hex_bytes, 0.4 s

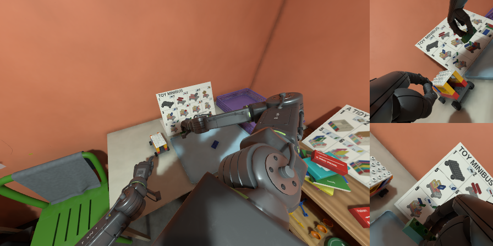R 3 534 484, -4 99 15, -48 -15 86, 11, tips 13 28 104, 20 52 105, 6 52 105, -9 36 47, -18 35 43. L -166 559 272, -3 88 47, 5 47 -88, 0, tips 28 -66 79, 24 -92 102, 4 -34 54, -8 -32 49, -18 -31 46. Base. Head -50 44. Camera 1427, 0 69 72, 100 0 0

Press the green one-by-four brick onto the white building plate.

BE1A878768B78287A2FFF8008008008008008008008008008008008008008008007FD7FE803800800800FFF800800800800800800800800800800800800800800800800800800800800
